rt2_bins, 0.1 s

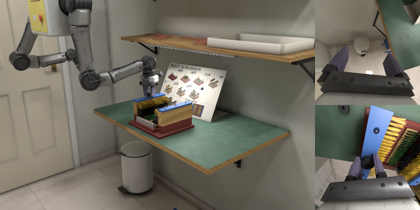R 359 -336 157, 0 0 -100, 40 -92 0, 31. L 319 288 206, 72 -26 -65, -34 -94 -1, 92. Base. Camera -617 -1698 638, 57 76 -31, 79 -61 -3

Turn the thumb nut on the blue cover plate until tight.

0 128 128 128 128 128 94 144 128 128 128 128 128 128 6 128 128 128
